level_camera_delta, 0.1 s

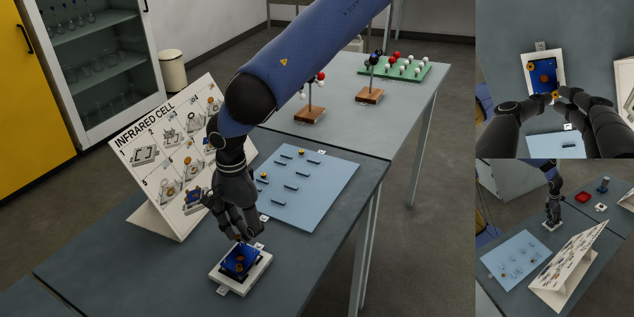R -56 615 600, 0 100 0, -68 0 73, 5, tips 0 -16 176, 15 15 179, -15 8 176. Camera 684, -6 57 82, 100 10 0

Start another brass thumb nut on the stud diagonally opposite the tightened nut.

R500501500500500500495t500504498i500495498m500500500
